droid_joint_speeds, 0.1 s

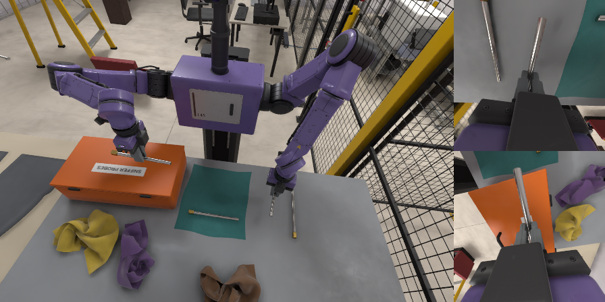R joints 122 62 83 124 -24 -123 16, 383 -208 1101, 1 0 -100, 100 -1 1, 11. L joints 163 24 -1 139 -39 -36 36, 343 275 921, 0 0 -100, -15 -99 0, 11. Torso joints 747. Base. Camera 754 105 1657, -62 -5 -78, -13 99 4

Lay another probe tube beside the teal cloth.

[0.02, 0.00, 0.00, 0.03, 0.02, 0.00, 0.03, 1.00, -0.21, 0.10, 0.37, -0.15, 0.01, -0.17, -0.31, 1.00, 0.000, 0.000, 0.000, 0.00]
